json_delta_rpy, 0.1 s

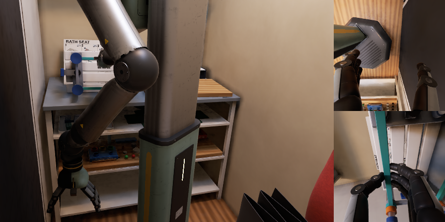R 554 -326 1015, 80 -56 -23, -18 14 -97, 8, tips 0 -17 144, 23 8 145, 0 8 145, -23 8 145. L 74 252 669, 0 2 -100, 66 75 2, 126, tips 0 76 145, 23 -74 147, 0 -74 147, -23 -74 147. Base. Camera -565 708 1301, 52 -78 -35, -82 -57 6

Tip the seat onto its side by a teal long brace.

{"right": {"position": {"x": -5.0, "y": 3.8, "z": -5.3}, "rotation": {"roll": -0.9, "pitch": -1.3, "yaw": 0.1}, "grip": 0.00}, "left": {"position": {"x": 0.4, "y": -0.1, "z": -0.1}}}
